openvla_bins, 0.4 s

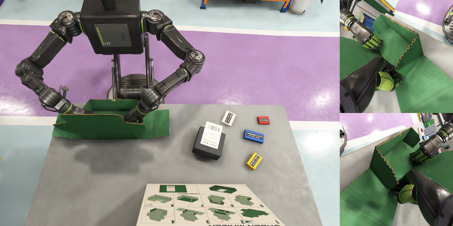R -390 72 900, -9 74 66, 99 -1 16, 0, tips 18 40 124, 19 52 126, 5 51 125, -12 49 121, -27 49 108. L -161 71 903, 8 74 67, 99 0 -12, 0, tips 17 -39 123, 21 -52 126, 5 -51 124, -12 -50 121, -27 -48 108. Base. Camera 1657, 2 -46 -89

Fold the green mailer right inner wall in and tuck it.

127 127 129 128 128 128 7 127 105 136 128 146 134 128 135 130 128 131 128 128 130 128 129 128 132 130 130 131 0 128 128 128 128 128 128 128 128 128 128 128 128 128 128 128 128 128 128
